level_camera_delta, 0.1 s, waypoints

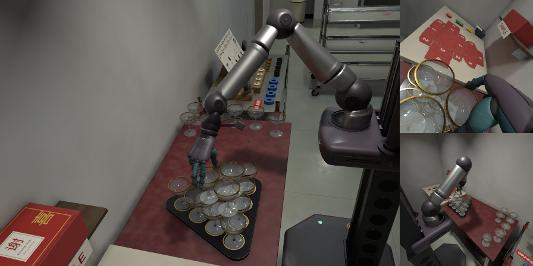R -45 737 847, -1 100 0, -52 -1 -85, 96, tips 15 -11 123, 24 102 126, 6 104 125, -10 40 66, -21 39 59. Base. Camera 960, -5 56 83, 100 9 0

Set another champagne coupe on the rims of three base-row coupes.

R501457505t500500500i500502500m500500500r500500500l501500500 B500500500
